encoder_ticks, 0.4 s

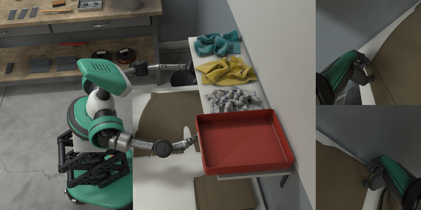R joints 100 32 -53 46 49 -68 18, 802 -345 801, 0 -1 -100, 98 -18 0, 35, tips 15 22 124, 21 72 125, 4 72 125, -12 73 122, -28 75 109. L joints 100 19 -62 60 52 -71 26, 773 94 804, 1 0 -100, -98 18 -1, 35, tips 15 -22 125, 21 -72 125, 4 -72 125, -12 -73 122, -27 -75 109. Torso joints 80. Base. Camera 205 -1218 2241, 12 66 -74, 97 -24 -6
3183,2406,1444,2567,2603,1269,2256,35,15,22,124,21,72,125,4,72,125,-12,73,122,-28,75,109,3188,2266,1340,2735,2641,1243,2343,35,15,-22,125,21,-72,125,4,-72,125,-12,-73,122,-27,-75,109,80,0,0,2048

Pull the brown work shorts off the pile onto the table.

3178,2397,1444,2548,2601,1284,2250,35,15,22,125,21,72,126,4,72,126,-12,73,122,-28,75,109,3179,2264,1338,2729,2637,1254,2343,35,15,-21,125,21,-72,125,4,-72,126,-12,-73,122,-27,-74,109,80,0,0,2048
